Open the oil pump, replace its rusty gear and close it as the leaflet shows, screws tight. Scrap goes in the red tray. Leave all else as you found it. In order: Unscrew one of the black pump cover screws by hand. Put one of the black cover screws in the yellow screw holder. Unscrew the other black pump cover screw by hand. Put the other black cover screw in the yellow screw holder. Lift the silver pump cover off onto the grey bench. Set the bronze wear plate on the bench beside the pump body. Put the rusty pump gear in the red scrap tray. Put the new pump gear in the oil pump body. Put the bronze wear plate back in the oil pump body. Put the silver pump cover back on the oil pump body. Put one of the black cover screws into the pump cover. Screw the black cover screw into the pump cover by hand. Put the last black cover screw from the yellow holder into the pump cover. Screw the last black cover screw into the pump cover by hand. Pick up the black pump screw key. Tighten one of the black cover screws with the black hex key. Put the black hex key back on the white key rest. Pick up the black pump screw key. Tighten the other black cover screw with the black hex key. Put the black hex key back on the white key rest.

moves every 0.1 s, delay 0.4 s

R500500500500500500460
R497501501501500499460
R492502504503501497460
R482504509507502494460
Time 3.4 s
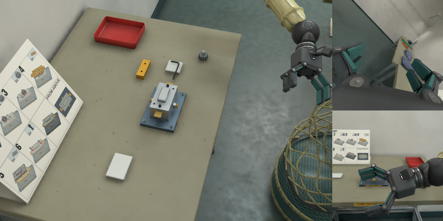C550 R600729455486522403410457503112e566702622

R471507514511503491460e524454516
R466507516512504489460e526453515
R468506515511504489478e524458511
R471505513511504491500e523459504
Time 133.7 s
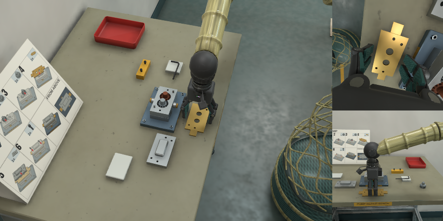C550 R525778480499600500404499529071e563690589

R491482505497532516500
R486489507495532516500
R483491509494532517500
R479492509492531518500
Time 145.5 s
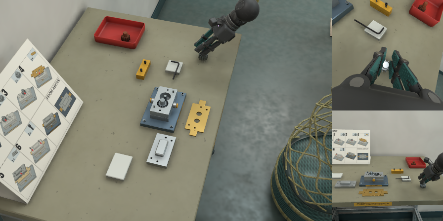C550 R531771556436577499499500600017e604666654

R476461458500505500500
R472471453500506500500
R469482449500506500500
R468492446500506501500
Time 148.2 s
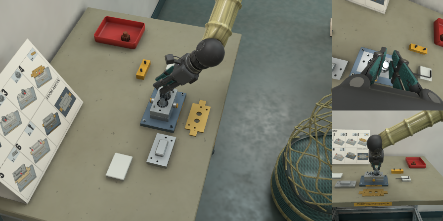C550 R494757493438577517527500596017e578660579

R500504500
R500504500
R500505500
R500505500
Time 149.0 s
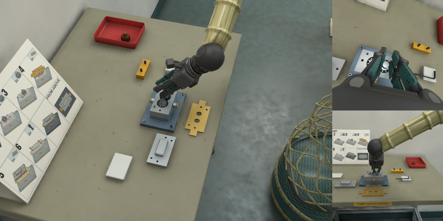C550 R494761493438576517526500597017e577662579

hold
hold
R500500500
hold
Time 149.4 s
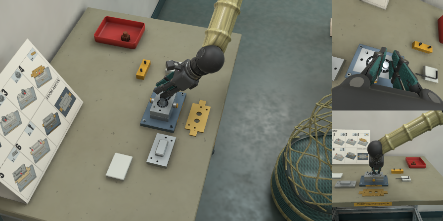C550 R494763493438576517526500597017e576663578

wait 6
R500500500500500500510
R500500500500500500504
R500499500
R500493499
R499487499501498499540
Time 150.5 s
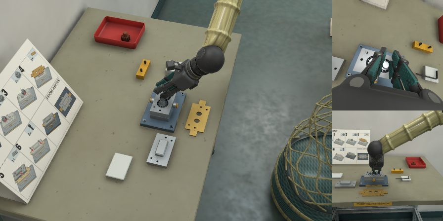C550 R494763493438576517526500597018e576663578

R499482500504492494540
R499482499508485489540
R501486496511478484533
R505490495513473482500
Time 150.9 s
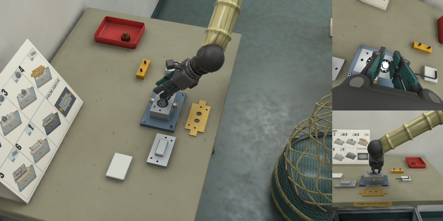C550 R494761493438576517526500597022e577662579

R510493493512470482500
R515495492510469482500
R519498491509469482500
R524502490507468482500
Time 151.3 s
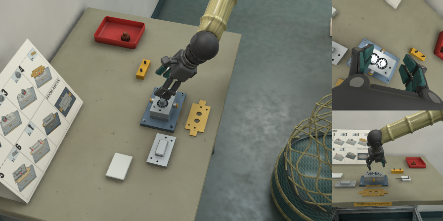C550 R494755492449585513498484599080e577662583

R528506489505468483500
R530511489504468484500
R534522487503469485500
R536532486501471486500
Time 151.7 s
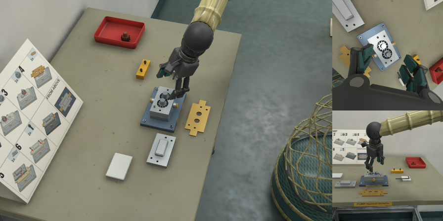C550 R502753488469595507449477583080e573668587

R533535488500475488500
R526532492499482491500
R515524495499490495500
R505515498
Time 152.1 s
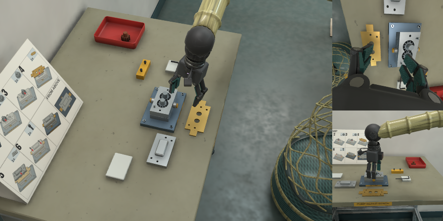C550 R516760483489599502413490548080e569677590

R501508500
R500504500
hold
hold
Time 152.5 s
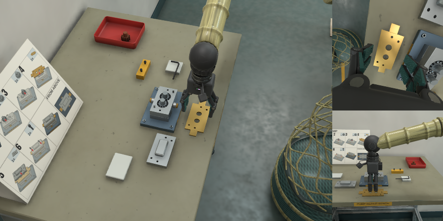C550 R524772480500600500404500526080e564687590

R501501500
R501505499
R501510499
R500513498
R500514499
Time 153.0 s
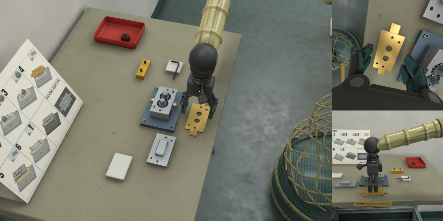C550 R524773480500600500404500527080e564688590

R500511499
R501508500
R501505500
R500503500
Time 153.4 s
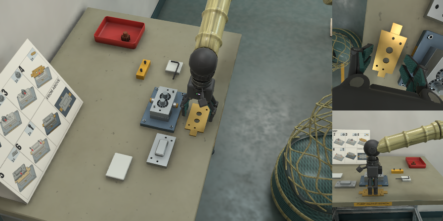C550 R525777479500600500404500527080e563690589

hold
hold
R501500499500500500460
R501500500500500500460
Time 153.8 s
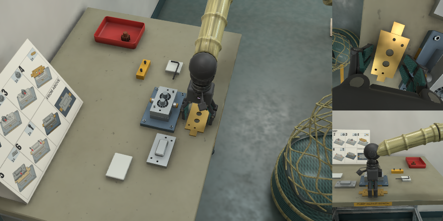C550 R525781479500600500404500527080e562691589

R500500500500500500460
R500500500500500500460
R500500499500500500490
R500500499500500500490
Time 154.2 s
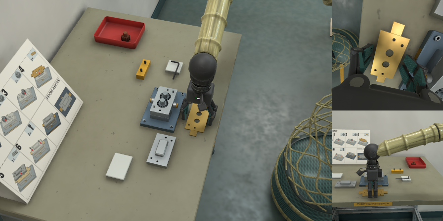C550 R525781479500600500404500527079e562692589

R500500500500500500490
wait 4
R500495500
R500489500
R501477499
R502467499
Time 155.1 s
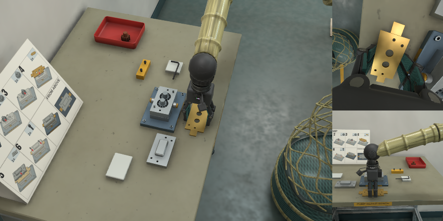C550 R525782479500600500404500527066e562692589

R501454500
R498448501
R482458506
R464475511
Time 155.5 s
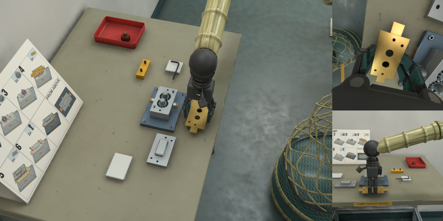C550 R525775479500600500404500527066e563690589

R451494515500500499500
R448505515
R453508514
R462507511
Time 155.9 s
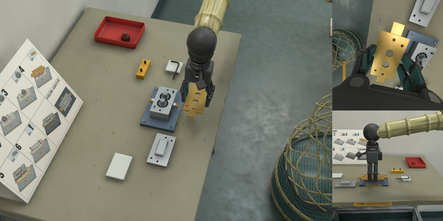C550 R520757481500600500404500527066e566682590

R479508506
R492508502
R499506500
hold
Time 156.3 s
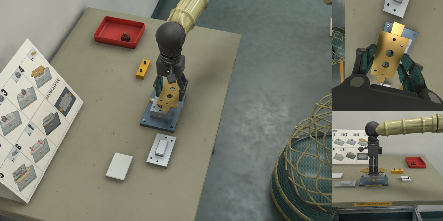C550 R499758487502600499404502527066e563688588

R501500500
hold
hold
hold
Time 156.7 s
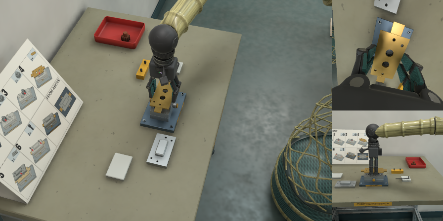C550 R495762488501600500404501527066e562691587

R500500499
R500501499499500500500
R500503499
R500503500
R500503500
R500503500
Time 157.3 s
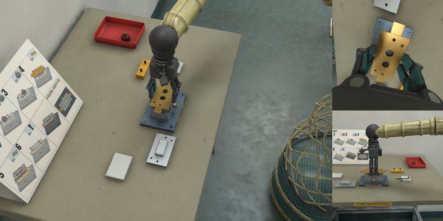C550 R495762488501600499404501527066e562691587

R501503500
R501503500
R500503500
R500503500
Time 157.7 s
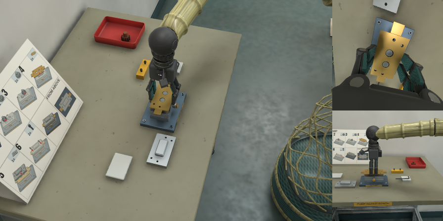C550 R495764488501600499404501527066e562693587

R500504500
R500504500
R501502500
hold
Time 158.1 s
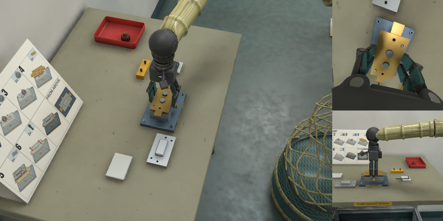C550 R495766488501600499404501527066e561694587

hold
R500501500
hold
R500499500500500500500
